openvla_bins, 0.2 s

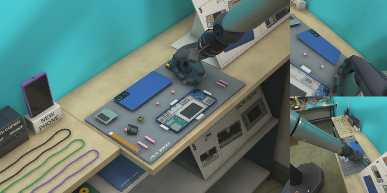R 114 -41 1312, 6 76 65, -74 -40 54, 5, tips 17 33 106, 18 61 107, 6 43 74, -10 40 66, -21 39 60. Camera 834, -6 -76 -64

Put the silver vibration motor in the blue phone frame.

128 128 128 128 128 128 0 128 132 128 128 125 128 128 128 128 128 128 128 128 128 128
